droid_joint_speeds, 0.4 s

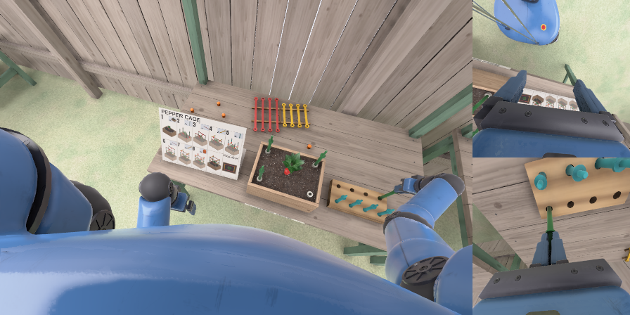R joints 48 32 46 10 -67 -44, 488 -616 851, 25 -4 -97, 13 99 0, 9. L joints 10 -35 143 0 -108 -10, 212 238 981, 0 0 -100, 0 100 0, 94. Torso joints 794. Base. Camera 91 12 1699, 44 9 -90, 19 -98 0

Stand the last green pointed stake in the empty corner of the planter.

[0.00, -0.02, 0.09, 0.00, -0.07, 0.01, 1.00, 0.00, 0.00, 0.00, 0.00, 0.00, 0.00, 0.00, 0.000, 0.000, 0.000, 0.000]
